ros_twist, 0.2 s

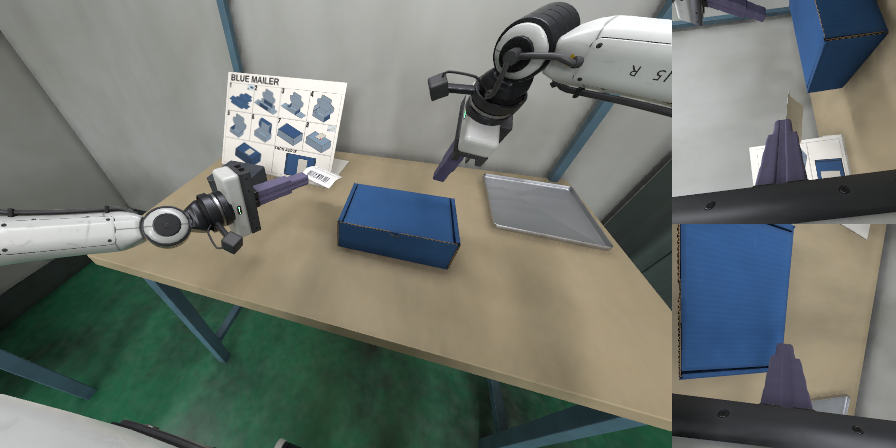R 646 -75 158, 41 12 -90, 91 -7 40, 0. L 565 215 146, 85 -53 -7, -7 3 -100, 0. Base. Head 15 42. Camera 151 22 423, 72 20 -67, 27 -96 0

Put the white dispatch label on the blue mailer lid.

right_twist: {linear: {x: 0.000, y: 0.000, z: 0.000}, angular: {x: 0.00, y: 0.00, z: 0.00}}
right_gripper: {position: 0.000}
left_twist: {linear: {x: -0.006, y: -0.194, z: 0.000}, angular: {x: -0.03, y: 0.05, z: 0.03}}
left_gripper: {position: 0.000}
cmd_vel: {linear: {x: 0.000, y: 0.000}, angular: {z: 0.00}}
head: {pan: 0.00, tilt: 0.00}
